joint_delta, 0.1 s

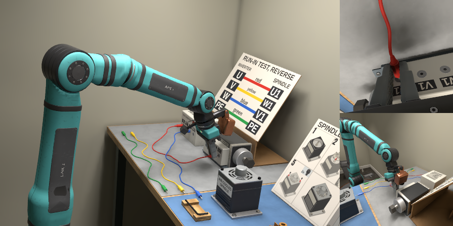R joints -12 0 111 -8 49 21, 701 109 859, 33 -4 -94, 9 100 -1, 11. Camera -230 -1234 1538, 45 83 -31, 89 -45 8

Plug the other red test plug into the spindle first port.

R504512487501497495489
